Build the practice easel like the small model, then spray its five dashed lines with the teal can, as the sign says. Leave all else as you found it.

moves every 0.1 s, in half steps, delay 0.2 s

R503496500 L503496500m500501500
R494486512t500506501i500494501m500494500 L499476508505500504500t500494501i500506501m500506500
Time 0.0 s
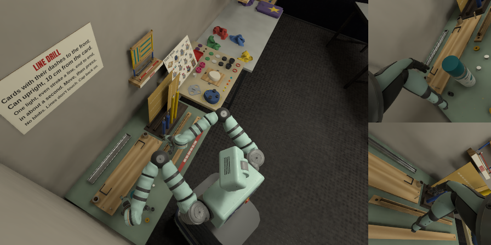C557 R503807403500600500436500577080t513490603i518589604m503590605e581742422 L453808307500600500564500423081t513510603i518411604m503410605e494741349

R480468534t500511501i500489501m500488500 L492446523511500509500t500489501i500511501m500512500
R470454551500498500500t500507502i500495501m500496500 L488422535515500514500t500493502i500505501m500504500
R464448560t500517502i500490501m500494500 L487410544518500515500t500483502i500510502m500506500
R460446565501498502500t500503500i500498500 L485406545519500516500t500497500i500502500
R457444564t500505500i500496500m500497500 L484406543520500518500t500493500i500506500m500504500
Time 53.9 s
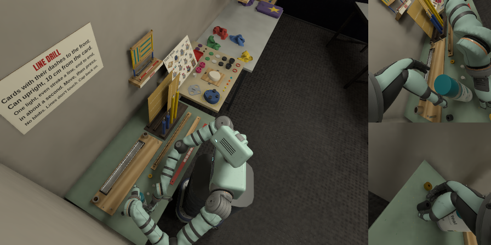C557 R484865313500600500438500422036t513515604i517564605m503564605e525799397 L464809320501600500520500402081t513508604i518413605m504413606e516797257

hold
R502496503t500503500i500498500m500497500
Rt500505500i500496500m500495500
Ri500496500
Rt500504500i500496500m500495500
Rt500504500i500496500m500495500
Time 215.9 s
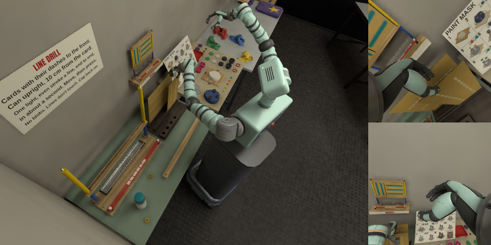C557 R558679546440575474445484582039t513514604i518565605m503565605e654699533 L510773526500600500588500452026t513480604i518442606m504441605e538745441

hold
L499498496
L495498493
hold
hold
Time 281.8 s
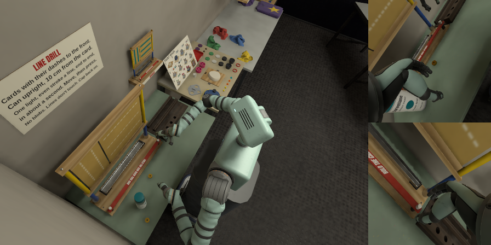C557 R492829424500600500408499540052t513507605i517571605m504571605e566759462 L501841338501600500567500426052t513493605i518429605m504429606e541772256

B500501504
B498505516
B495512533
B493517549
B492521559
B491523564
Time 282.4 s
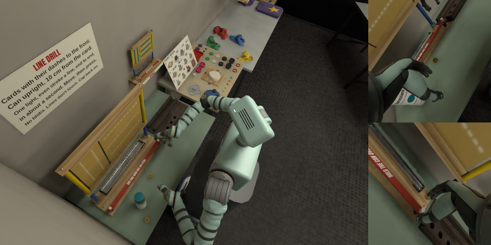C557 R489829418499600500406500535052t513507605i517571605m504571605e561759459 L502841332501600499570499429052t513493605i518429605m504429606e546772251

B490523564
B491520558
B493516548
B496511533
B498506515
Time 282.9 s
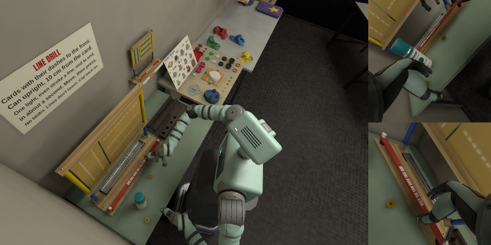C557 R477829380500600501401500513052t513507605i517571605m504571605e538759438 L510841299501600501585500447052t513493605i518429605m504429606e572772232

hold
hold
hold
hold
hold
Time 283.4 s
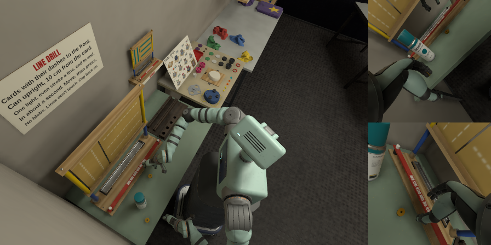C557 R476829371499600500400499507052t513507605i517571605m504571605e533759431 L513841292501600500588500452052t513493605i518429605m504429606e579772229

hold
hold
hold
hold
Li500499500
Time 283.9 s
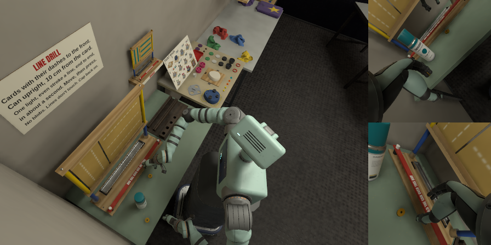C557 R476829371499600500400499507052t513507605i517571605m504571605e533759431 L513841292501600500588500452052t513493605i518429605m504429606e579772229

Lt500503501i500495501m500498500
Lt500509500i501490500m500492500
Lt500514499i502485499m501486500
Lt500515498i502487498m502484500
hold
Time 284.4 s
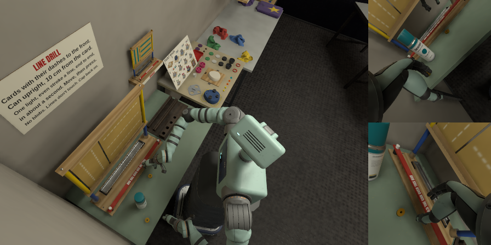C557 R476829371499600500400499507052t513507605i517571605m504571605e533759431 L513841292501600500588500452058t513496605i518424606m504427606e579772229

hold
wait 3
Ri500501500
Rt500497500i501505500m500502500
Rt500491501i501508501m501508501
Rt500486499i502514499m501514500
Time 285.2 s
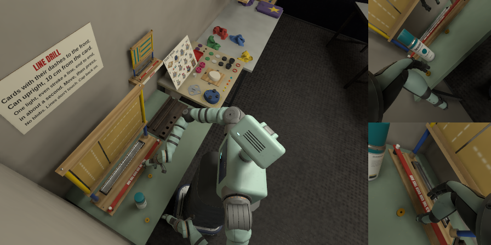C557 R476829371499600500400499507052t513507605i518571605m504571605e533759431 L513841292501600500588500452081t513511603i520411604m506411606e579772229

Rt500486499i502513499m502516500
Rt500491498
Ri501505499m501506499
hold
hold
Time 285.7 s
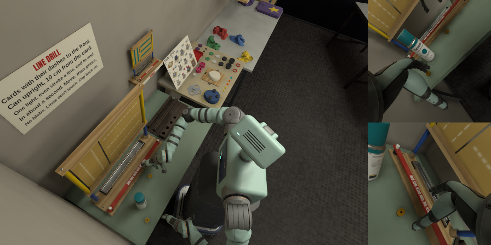C557 R476829371499600500400499507080t513491604i520588605m505588606e533759431 L513841292501600500588500452081t513511603i520411604m506411606e579772229

R500522500t500508501i500496501m500496500 L472504505500490500500t500496501i500508501m500504499
R498550497t500511501i500490501m500490500 L438514509500478500500t500490501i500514501m500510499
R495570493t500512501i500488501m500488500 L419518510498472501500t500487501i500515501m500511500
R494580492500498500500t500512500i500488500m500488500e505530455 L410520511498470501500t500486500i500512500m500513500
R497578495t500512500i500489500m500488500e504526453 L406522512498468501500t500488500i500505500m500513500
R498568497t500501500i500501500m500499500e508524455 L409522513498468501500t500494500i500505500m500511500
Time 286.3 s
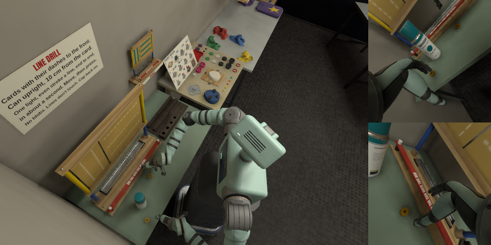C557 R475842369500600500400500507065t513501605i520578606m505579605e535766423 L499845294501600500595499467065t513501604i520425605m505420605e572781240

R502554499t500509500i500496500m500495500e509522460 L418526511500472503500t500494500i500504500m500505500
R503540500t500503500i500498500m500498500 L432534508500476503500i500502500m500501500
R503520500i500497500m500495500 L460540506498484501500t501487499i500505500m500504499
Rt500501500i500496500m500496500 L485538503t500499500i500501500m500501500
Rt500505500i500498500 L497522500t500491499i500506499m500506499
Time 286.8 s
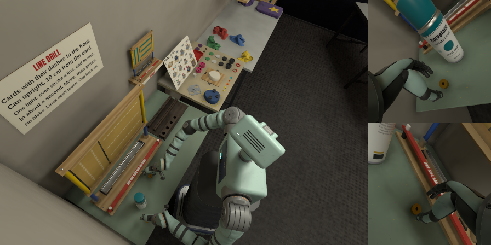C557 R474857369500600500400500506048t513511605i520572606m505572605e536770415 L478852296500600500600500491046t513491604i520432605m505432605e560788254

Rt501516497i499493499m500493498 Lt500504501i500499500m500499501
Rt500499500i500499500m500499500 Lt500503500i500499500
Rt500496500i500499500
L501496502m500499500
Lt500501500
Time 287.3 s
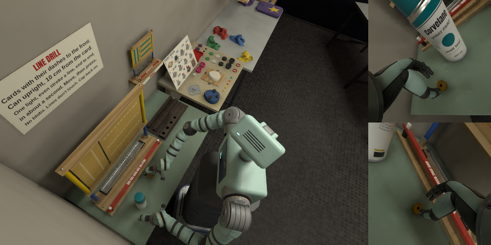C557 R475858369500600500400500506032t513520604i520566605m505565604e536771414 L476858297500600500600500494039t513486605i520434605m505434605e558789258

R500498500
hold
R502496499
hold
hold
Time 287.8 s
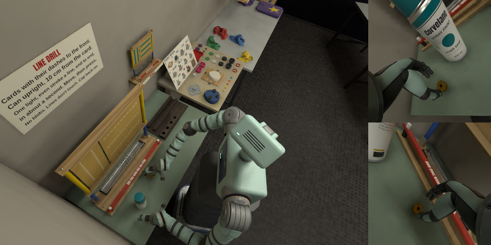C557 R474858368500600500400500506042t513512604i520567606m505567605e536771414 L476858297500600500600500494043t513488604i520433605m505433605e558789258

hold
R501512502 L502512499
R501526504 L502526499503498500500
R501530504 L502530499
R503528500 L502528499
R503526500500500500500 L501526502
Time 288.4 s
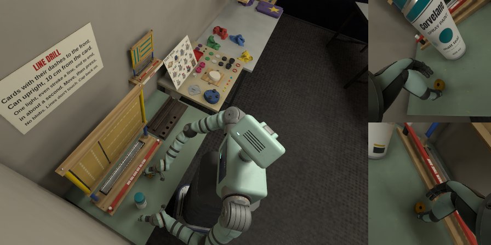C557 R474862369500600500400500506042t513512604i520567606m505567605e537772411 L476862296500600501600500495043t513488604i520433605m505433605e558789259

R501524502 L501522502
R501512502 L503510500
L503500500
hold
Rt500503500i500497500m500497500 Lt500497500i500503500m500503500
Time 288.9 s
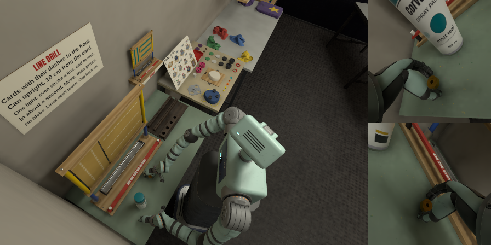C557 R474868369500600500400500506042t513512604i520567606m505567605e539774404 L476868296500600501600500495043t513488604i520433605m505433605e556789262

Rt500505500i500495500m500495500 Lt500495500i500505500m500505500
Ri500495500 Lm500505500
Rt500505500i500494500m500495500 Lt500495500i500505500m500505500
Rt500504500i500494500m500495500 Lt500496500i500505500m500505500
Rt500504500i500494500m500495500 Lt500496500i500505500m500505500
Rt500504500i500494500m500495500 Lt500496500i500505500m500505500
